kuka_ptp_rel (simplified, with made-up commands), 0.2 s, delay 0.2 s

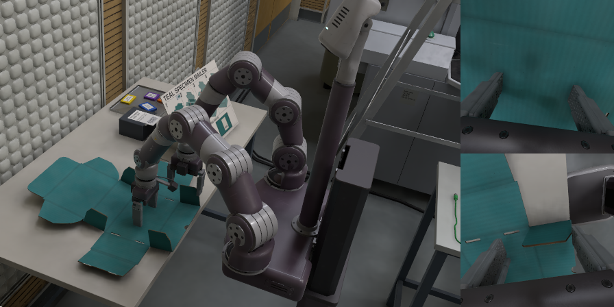R joints -12 15 27 113 0 26 -78, 370 -120 74, -1 0 -100, -100 0 1, 94. L joints -26 40 22 84 0 34 26, 454 -1 15, 0 0 -100, -1 100 0, 94. Torso joints 716. Base. Camera -132 1134 1125, 23 -80 -55, -93 -35 11

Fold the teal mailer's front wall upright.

R: PTP_REL {A1 0.65, A2 3.01, A3 -1.75, A4 -4.47, A5 0.02, A6 3.24, A7 -0.68}
R: GRIP(93.9)
L: PTP_REL {A1 0.00, A2 0.05, A3 -0.02, A4 -0.06, A5 0.00, A6 0.05, A7 0.00}
L: GRIP(93.7)
